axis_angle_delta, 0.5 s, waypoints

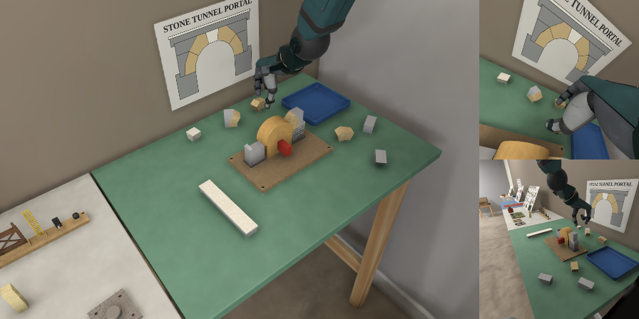R 532 -417 117, 16 4 -99, 59 -81 6, 23, tips 15 20 124, 16 73 126, 6 43 74. Base. Camera 360 356 655, 22 -69 -69, -97 -25 -5

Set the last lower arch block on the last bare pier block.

position: 9.4 -2.2 -4.7; rotation: 0.45 -0.60 -0.67 25.5; thumb: 0.0 0.0 0.0; index: 0.0 0.0 0.0; middle: 0.0 0.0 0.0
base: 0.0 0.0 0.0
